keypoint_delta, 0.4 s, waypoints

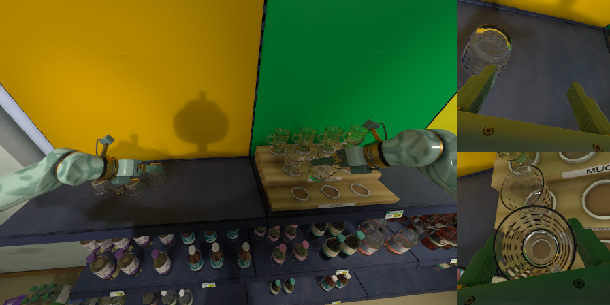R 315 329 383, -43 69 58, 90 28 33, 79. L -280 375 398, 42 65 63, 90 -33 -27, 86. Base. Camera 499, 0 60 80, 100 0 0

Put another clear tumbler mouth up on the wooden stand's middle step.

R543503541550544504538491503 L471515515481526499477472523 B500500500
